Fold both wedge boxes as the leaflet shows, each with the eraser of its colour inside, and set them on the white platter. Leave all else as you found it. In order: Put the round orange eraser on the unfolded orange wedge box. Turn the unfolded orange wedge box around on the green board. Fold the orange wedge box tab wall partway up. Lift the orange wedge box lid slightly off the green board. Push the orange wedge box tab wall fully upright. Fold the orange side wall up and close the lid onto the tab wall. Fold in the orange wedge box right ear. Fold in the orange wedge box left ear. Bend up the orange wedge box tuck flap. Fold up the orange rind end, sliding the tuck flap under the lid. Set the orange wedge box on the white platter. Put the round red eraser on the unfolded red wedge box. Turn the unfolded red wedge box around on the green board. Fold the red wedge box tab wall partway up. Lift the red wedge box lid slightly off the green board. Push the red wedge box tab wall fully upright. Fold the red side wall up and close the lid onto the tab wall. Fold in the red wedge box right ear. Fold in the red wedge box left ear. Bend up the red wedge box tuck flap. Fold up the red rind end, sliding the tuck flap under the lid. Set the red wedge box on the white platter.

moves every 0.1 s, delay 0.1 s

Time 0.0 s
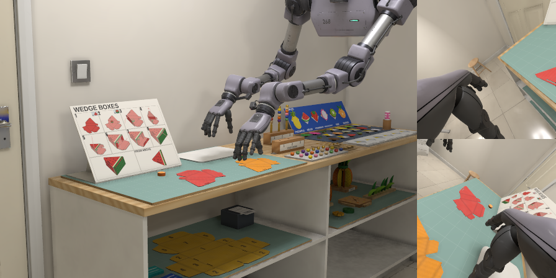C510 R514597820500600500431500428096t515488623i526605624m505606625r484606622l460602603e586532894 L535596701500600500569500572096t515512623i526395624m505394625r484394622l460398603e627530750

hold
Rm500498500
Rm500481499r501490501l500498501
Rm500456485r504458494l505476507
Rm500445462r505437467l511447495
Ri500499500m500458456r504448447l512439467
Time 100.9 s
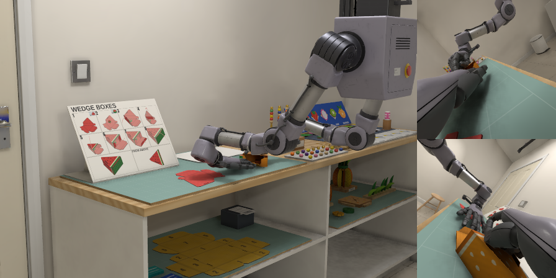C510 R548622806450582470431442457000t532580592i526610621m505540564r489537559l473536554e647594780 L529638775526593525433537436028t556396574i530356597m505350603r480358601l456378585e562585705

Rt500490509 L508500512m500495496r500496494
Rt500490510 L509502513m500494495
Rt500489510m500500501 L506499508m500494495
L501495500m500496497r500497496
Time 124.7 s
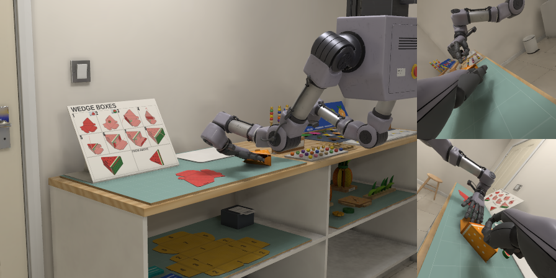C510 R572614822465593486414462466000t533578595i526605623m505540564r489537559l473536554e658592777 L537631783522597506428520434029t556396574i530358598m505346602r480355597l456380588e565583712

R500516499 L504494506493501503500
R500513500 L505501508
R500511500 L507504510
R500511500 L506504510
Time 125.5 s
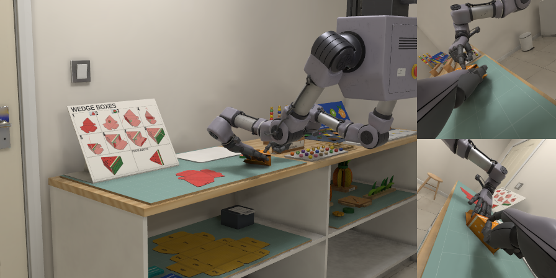C510 R572622823464592486414461467000t533578595i527614620m505540564r489537559l473536554e659592777 L541631790518598498427512433028t556396574i530357597m505349605r480355597l456380588e568578721

Ri500495502 L497496495l500498497
L493492489
Ri499494503 L490490485501500500500i500499498
L489491483504499500500
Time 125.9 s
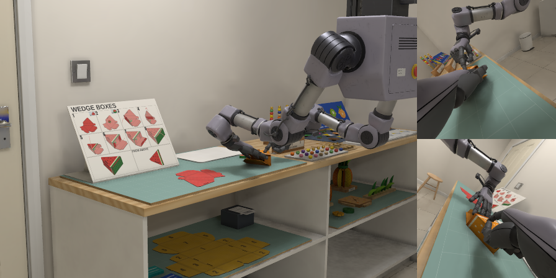C510 R572622823463592486414461467000t533578595i527614620m505540564r489537559l473536554e659592777 L539628787518598498427512433030t556396574i530356596m505347602r480355597l456380588e568580719

Ri499493503 L486492480508499501500
Ri499492503 L484495478511499501500i500499498
L484504478512499497500i500499498
Ri499492503 L486515479513499493500i500499498
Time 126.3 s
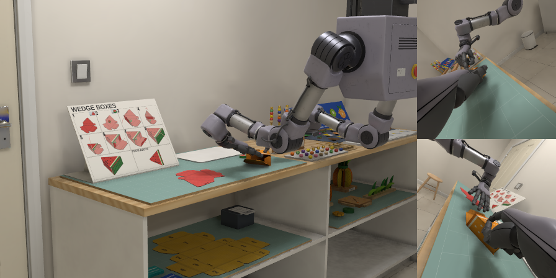C510 R572622823463592486414461467000t533578595i527613620m505540564r489537559l473536554e659592777 L534625780517598511427520434029t556396574i530358599m505347602r480355597l456380588e566584710

Ri499491503 L490524483511499491500
L495528490508499492500
Ri499490503 L500529499
L504525505
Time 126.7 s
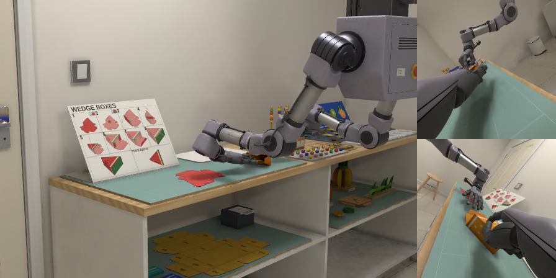C510 R572622823463592486414460467000t533578595i527612621m505540564r489537559l473536554e659592777 L531635775527593524431537437028t556396574i530359600m505347602r480355597l456380588e560586700

L507514511500500500500
Ri499490504 L509506514
L509501514i500498497
R501505499i499489504 L508500511
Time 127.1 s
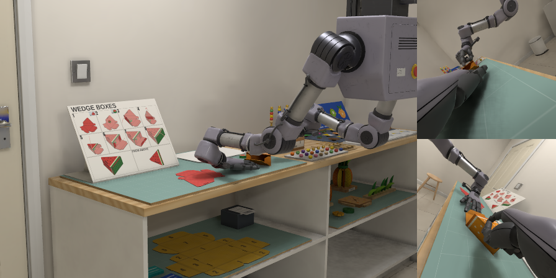C510 R572622823463592486414460467000t533578595i527612621m505540564r489537559l473536554e659592777 L533640779528593525432537437028t556396574i530359600m505347602r480355597l456380588e560584704

L506499508i500497496
L504498506
L503495505
Ri499488504 L503493505
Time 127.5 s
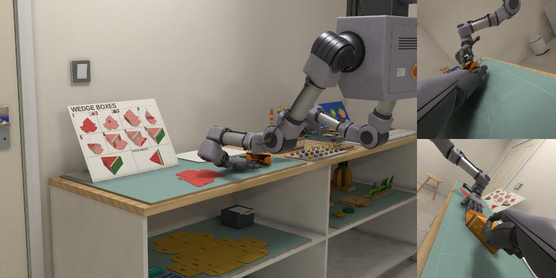C510 R572622822463592486414460467000t533578595i527611621m505540564r489537559l473536554e659592777 L536640783528593524431537437028t556396574i530359600m505348603r480356598l456380588e561584707

L504492506i500498497
L505491509m500498498
L507491511m500496496
Ri499489503 L507490511502500500500m500494494
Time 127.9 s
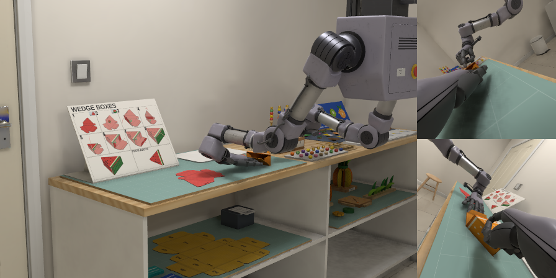C510 R572621823462592486415460467000t533578595i526610622m505540564r489537559l473536554e659592777 L537637785527593524432536437025t556396574i530359600m505352607r480359602l456380588e562584708

L504491508504499502500m500493493r500495495
Ri499491502 L501491506506498505500m500493493
Ri499493502 L499490506510497508500m500491491
L497488506513496510500m500490489r499494493
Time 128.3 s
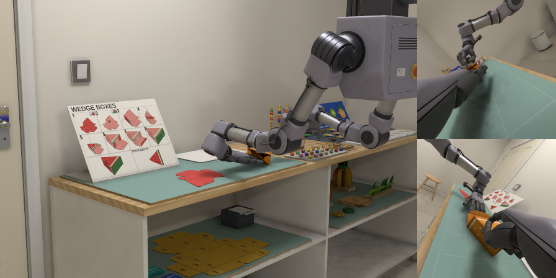C510 R572621823461591485415459468000t533578595i526608622m505540564r489537559l473536554e660592778 L536635787519593530431535437024t556396574i530360601m505355611r480360603l456380588e566586707

Ri499493502 L496486505515495512500m500489487r499493491
L495489503515495512500m500491488r499495493
Ri499491503 L496493501513496510500m500492489r500499498
L497494501510496508500m500493490
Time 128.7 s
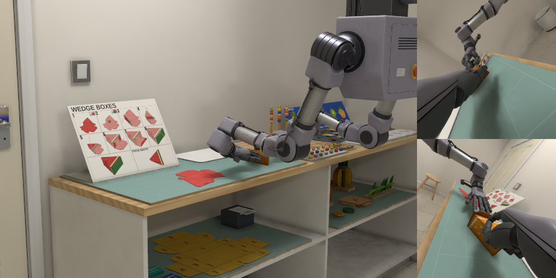C510 R571622823462592486414460468000t533578595i527611621m505540564r489537559l473536554e659592777 L534630790503588547429535439028t556396574i530359600m505346602r480354597l456380588e571590702

L499493501506497505500
R502505497501499497500i499489504 L502493502503499502500m500496493r500499498
Ri499489504 L503496504m500499498r500499498
R502505498 L504501506m500501501r500499498
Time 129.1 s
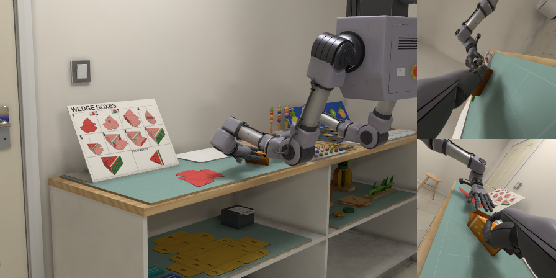C510 R572622823463592486414461468000t533578595i527611621m505540564r489537559l473536554e659592777 L533627791496584554429535439030t556396574i530359601m505342596r480357600l456380588e575592699

Ri499489504 L504507505499501497500i500497496m500502502
L503510503497502495500i500497495
Ri499488504 L502511501494504492500
L502512499492505489500i500498496m500498498
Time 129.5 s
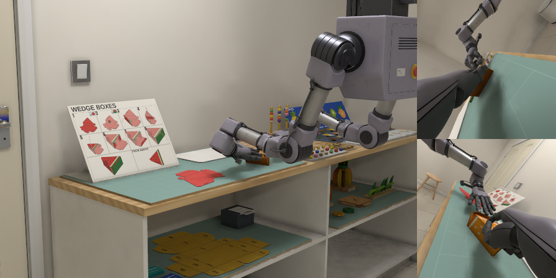C510 R572622823463592486414461468000t533578595i527611621m505540564r489537559l473536554e659592777 L534629794502585552429538440029t556396574i530357598m505347603r480358601l456380588e573591701

Ri499489503 L503513498492506487500i500499496m500499499
L503513498492507487500
Ri499489503 L502512498492507487500i500501499m500501500
L501509498492506489500i500500498m500499498
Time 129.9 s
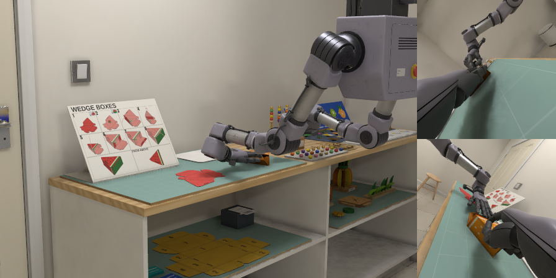C510 R572622823463592486414460467000t533578595i526610621m505540564r489537559l473536554e659592777 L536634793524587542432546443030t556396574i530356595m505345601r480357600l456380588e564585707

L499501496492504495500r500498497
L498492494492503500500m500499499
L496484492492502504500i500501503m500498497r500497495
R503505498 L495481490492502504500r500497497
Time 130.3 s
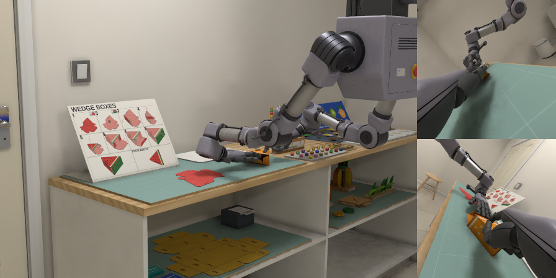C510 R572622823463592486414461467000t533578595i527611621m505540564r489537559l473536554e659592777 L535632790531590530431543441030t556396574i530356594m505347603r480357600l456379588e558580711

R502502498i499488504 L495486484494500503500i500501504m500498497
R502498498 L495494477496499501500i500501502m500498497r500498497
R502495498 L495502472498498500500i500500501m500498498r500498497
R501494499 L495507473500498500500m500497497r500500499
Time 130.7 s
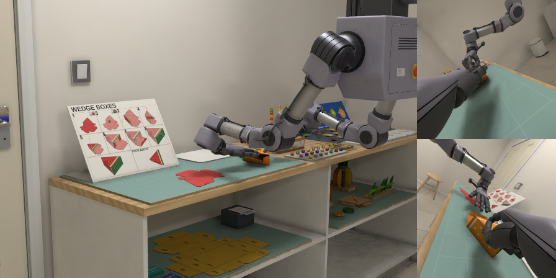C510 R572620822464592486414461467000t533578595i526607623m505540564r489537559l473536554e659592777 L533628783528593524430537439028t556396574i530357598m505348604r480355598l456379587e559583708

R496494499i499492502 L495514477m500498497r500501501
R490493498501500498500i500498500 L495519482m500498497
R485493499i500503499 L497520492m500501500
R484494499i501509498 L499518500
